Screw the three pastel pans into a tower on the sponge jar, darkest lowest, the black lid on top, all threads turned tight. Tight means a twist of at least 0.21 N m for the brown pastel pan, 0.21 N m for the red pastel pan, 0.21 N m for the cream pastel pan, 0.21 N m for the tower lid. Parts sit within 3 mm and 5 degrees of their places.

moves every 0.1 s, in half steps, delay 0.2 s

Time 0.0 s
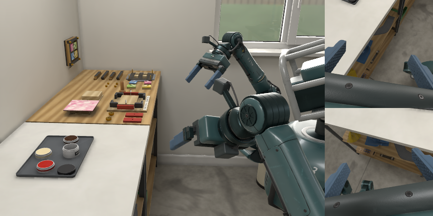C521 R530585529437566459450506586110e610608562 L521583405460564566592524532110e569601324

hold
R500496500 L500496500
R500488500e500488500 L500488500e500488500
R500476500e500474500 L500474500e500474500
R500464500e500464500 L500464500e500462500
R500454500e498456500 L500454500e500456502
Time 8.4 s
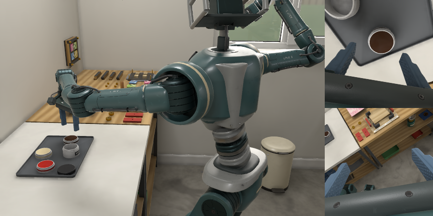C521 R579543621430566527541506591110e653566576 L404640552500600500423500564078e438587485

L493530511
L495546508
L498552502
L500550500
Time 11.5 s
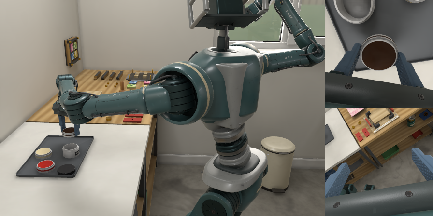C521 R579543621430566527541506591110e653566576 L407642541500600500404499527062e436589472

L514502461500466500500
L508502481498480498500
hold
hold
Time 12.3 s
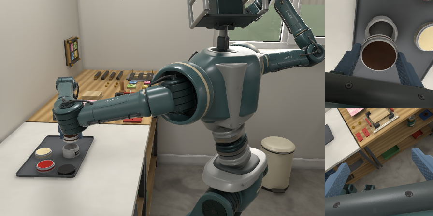C521 R579543622430566527541506591110e653566576 L411644529500600500400500502062e436591459

L501514494
L500508498
L500506500
L500506500
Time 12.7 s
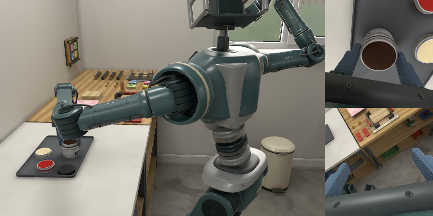C521 R579543622430566527541506591110e653566576 L411647527500600500400500502062e437592457

L500506500
L500506500
L500510500
L500514500500502500500
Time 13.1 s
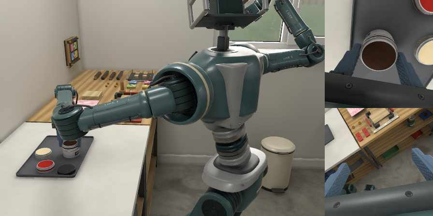C521 R579543621430566527541506591110e653566576 L411648527500600500400500502062e437592457

L500514500500516500500
L500514500500534500500
L500514500500560500500
L500514500500582500500
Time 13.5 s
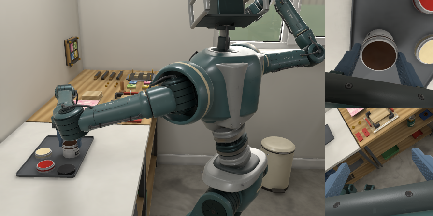C521 R580543621430566527541506591110e653566576 L411648527500600500401500514062e437592457

L500516500500598500500
L500516498500608498500
L500514498500612498500
L500514498498614500500
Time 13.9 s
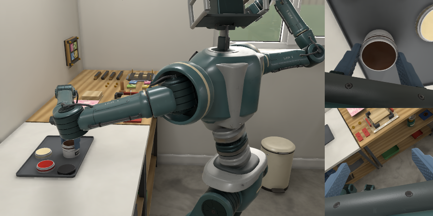C521 R580543621430566527541506591110e653566576 L411648527500600500425500566062e436591457

L500516498498614500500
L500514498498614498500
L500514498498614498500
L500514498498614498500
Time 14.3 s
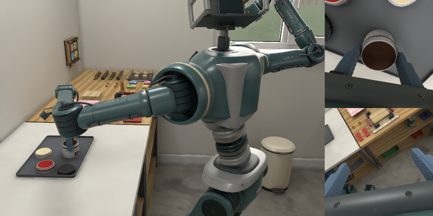C521 R580543621430566527541506591110e653566576 L411648527499600500500500600062e436590456

L500514498498614498500
L500514498498614498500
L500514498498614498500
L500514498498612500500
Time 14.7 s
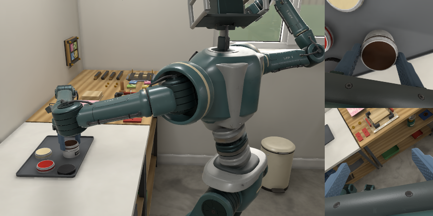C521 R580543621430566527541506591110e653566576 L411648526500600500575500567062e436589456

L500514498498614500500e498492502
L498514498498614498500
L498514498498614498500
L500514498498614500500
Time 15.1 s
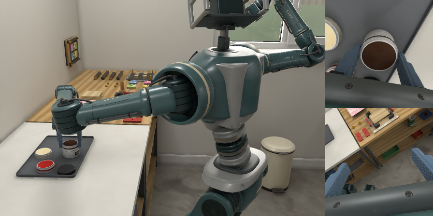C521 R580543621430566527541506591110e653566576 L410648526500600500598500479062e436587456

L500514498498614500500
L500514498498614498500
L500514498498614498500
L500514498498614498500
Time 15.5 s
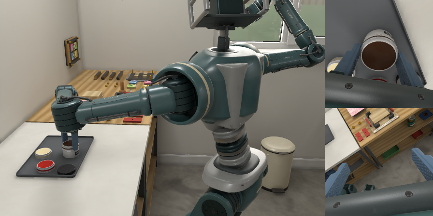C521 R580543621430566527541506591110e653566576 L410649527499600501549501413062e435586456

L500514498498614498500
L500514498496614500500
L500512498496614500500
L500510498498610498500
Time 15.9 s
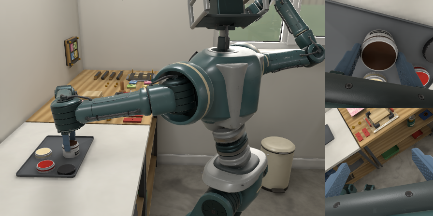C521 R580543621430566527541506591110e653566576 L410649527500600501478501402062e435585456

L498508498498590498500
L500506498498566500500
L500506498498536502500
hold
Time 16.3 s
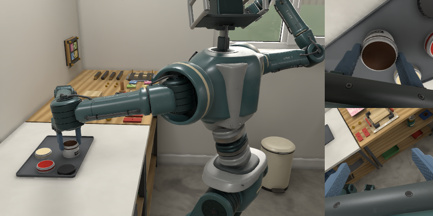C521 R580543621430566527541506591110e653566576 L410649527500600501416501445062e435585457

hold
L500500500500500500500
hold
hold
hold
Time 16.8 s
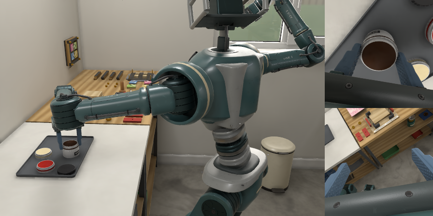C521 R579543621430566527541506591110e653566576 L410649527500600501414500449062e435585456

L500500500500500500515
hold
hold
hold
L500500500500498500500
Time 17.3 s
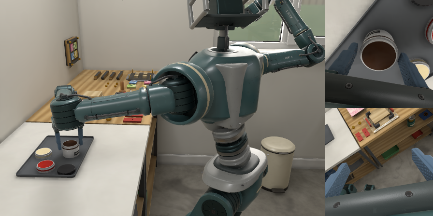C521 R579543621430566527541506591110e653566576 L410649527500600501414500449077e435585457

L500494498498482500500
L500486498498460500500
L500476500500432500500
L500472498500406502500
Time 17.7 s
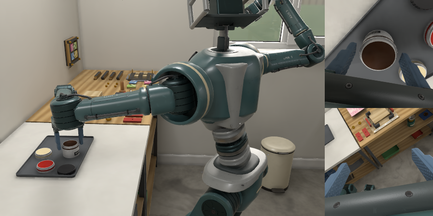C521 R579543621430566527541506591110e653566576 L410647526500600500422500437077e435584457

L497474494500394502500
L492478485500392500500
L486488478502392500500
L483496474502392502500
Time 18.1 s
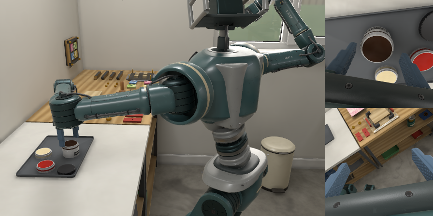C521 R579543622430566527541506591110e653566576 L409641524500600500496500400077e435583455

L483502472500392502500
L483502474500392500500
L483502474500392500500
L483502472500392500500e502496484
